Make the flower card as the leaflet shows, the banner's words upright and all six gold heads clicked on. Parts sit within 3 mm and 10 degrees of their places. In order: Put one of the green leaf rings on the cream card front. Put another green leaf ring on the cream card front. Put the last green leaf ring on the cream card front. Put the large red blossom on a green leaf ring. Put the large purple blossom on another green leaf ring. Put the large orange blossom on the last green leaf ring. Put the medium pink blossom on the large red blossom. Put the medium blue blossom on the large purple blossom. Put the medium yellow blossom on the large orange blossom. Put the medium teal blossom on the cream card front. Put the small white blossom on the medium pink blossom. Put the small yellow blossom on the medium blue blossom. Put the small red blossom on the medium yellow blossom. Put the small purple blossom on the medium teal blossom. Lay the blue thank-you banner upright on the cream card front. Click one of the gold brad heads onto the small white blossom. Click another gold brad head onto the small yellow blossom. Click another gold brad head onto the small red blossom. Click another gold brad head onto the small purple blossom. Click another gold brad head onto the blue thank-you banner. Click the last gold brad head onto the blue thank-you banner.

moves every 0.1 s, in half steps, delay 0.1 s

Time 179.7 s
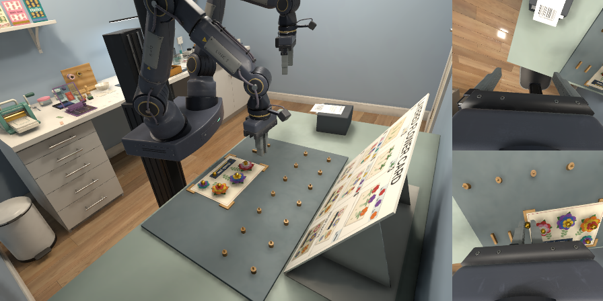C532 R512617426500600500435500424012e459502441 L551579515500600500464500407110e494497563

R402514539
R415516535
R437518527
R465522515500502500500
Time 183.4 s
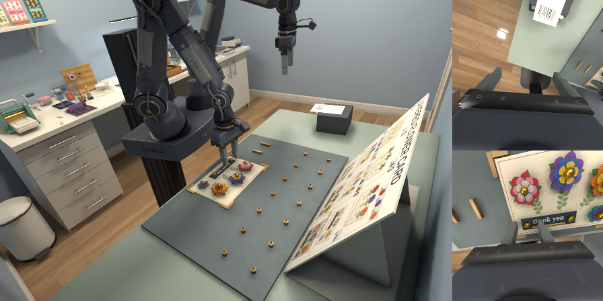C532 R487628436500600500434500425042e453499442 L551579515500600500464500407110e494497563

R498436496500496500500
R497416492500496500500
R493402485500496500500
R492398475500496500500
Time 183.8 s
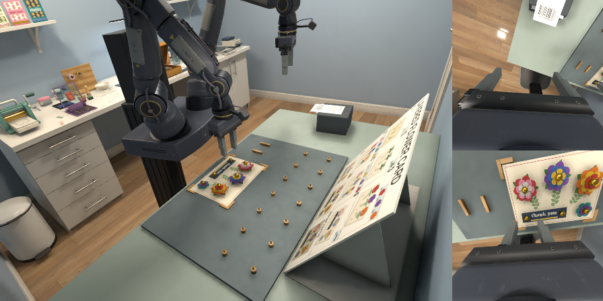C532 R487616435500600500435500424042e440495442 L551579515500600500464500407110e494497563

R489400463500496500500
R485410448500496502500
R480424432500496502500
R482440436500496502500
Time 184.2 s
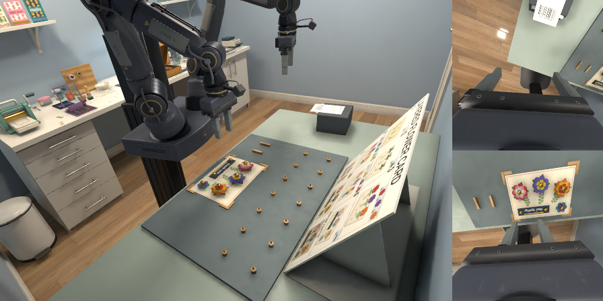C532 R485596427500600500438500422042e420494440 L551579515500600500464500407110e494497563

R486450453500496500500
R492466475500496500500
R495474490
R496486498
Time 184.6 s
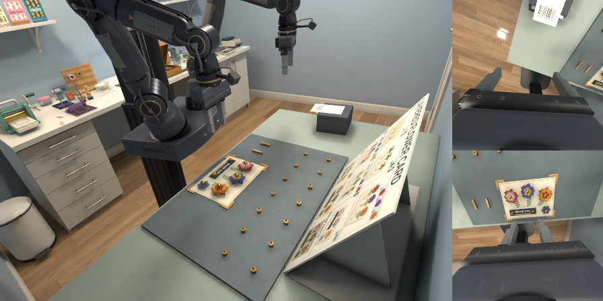C532 R482585417500600501440501420042e414495439 L551579515500600500464500407110e494497563

hold
R500498502
R500498502
hold
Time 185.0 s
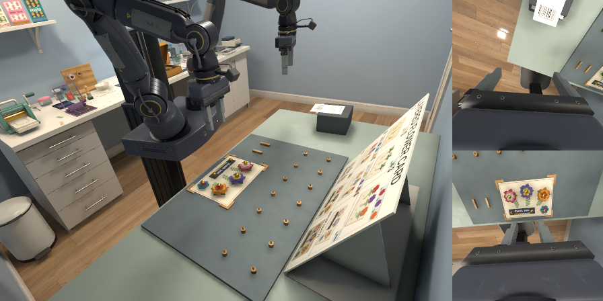C532 R482583417500600500440500420042e413495439 L551579515500600500464500407110e494497563

hold
hold
hold
hold
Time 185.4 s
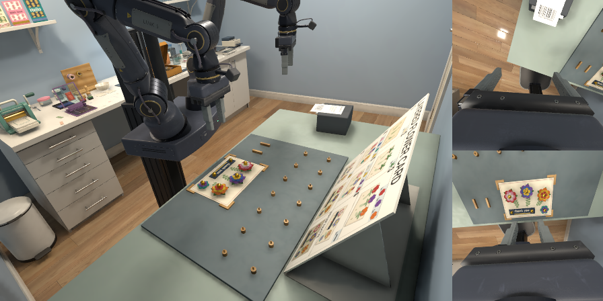C532 R482583417500600500440500420042e413495439 L551579515500600500464500407110e494497563

hold
hold
hold
hold
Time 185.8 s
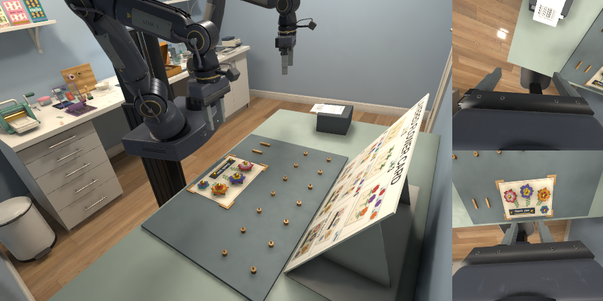C532 R482583417500600500440500420042e413495439 L551579515500600500464500407110e494497563

done
